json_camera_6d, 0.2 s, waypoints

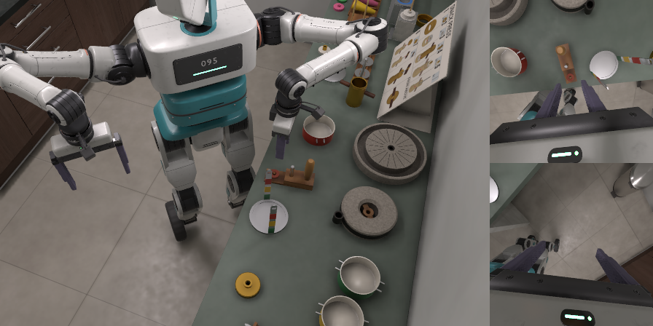R -374 33 1115, 0 58 82, -93 30 -21, 128. L 112 -47 1282, -1 58 81, -31 77 -55, 50. Base. Camera 1197, 0 -58 -81
{"right": {"position": [-0.374, 0.033, 1.115], "rotation": [0.367, 0.759, -0.538, -0.930, 0.299, -0.213], "gripper": 0.128}, "left": {"position": [0.112, -0.047, 1.282], "rotation": [0.950, 0.258, -0.174, -0.312, 0.773, -0.553], "gripper": 0.050}, "base": [0.000, 0.000, 0.000]}

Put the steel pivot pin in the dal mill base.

{"right": {"position": [-0.374, 0.033, 1.115], "rotation": [0.367, 0.759, -0.538, -0.930, 0.298, -0.214], "gripper": 0.128}, "left": {"position": [0.141, -0.035, 1.298], "rotation": [0.981, 0.162, -0.106, -0.194, 0.798, -0.571], "gripper": 0.050}, "base": [0.000, 0.000, 0.000]}
